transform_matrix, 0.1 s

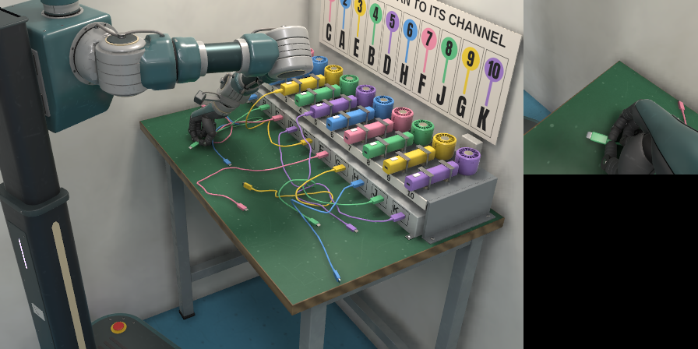R 412 7 -5, -25 -3 -97, 14 99 -7, 0, tips 18 39 105, 19 52 106, 7 44 71, -10 40 63, -21 39 57. Base. Camera -626 -1095 892, 64 54 -55, 65 -76 0
matrix: -0.958 0.142 -0.248 0.412 0.154 0.988 -0.030 0.007 0.241 -0.067 -0.968 -0.005; gripper: 0.000; thumb: 0.018 0.039 0.105; index: 0.019 0.052 0.106; middle: 0.007 0.044 0.071; ring: -0.010 0.040 0.063; little: -0.021 0.039 0.057
base: 0.000 0.000 0.000

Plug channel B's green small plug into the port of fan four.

matrix: -0.958 0.141 -0.248 0.411 0.154 0.988 -0.031 0.007 0.241 -0.068 -0.968 0.006; thumb: 0.020 0.055 0.095; index: 0.022 0.037 0.096; middle: 0.007 0.044 0.069; ring: -0.010 0.040 0.060; little: -0.021 0.039 0.055
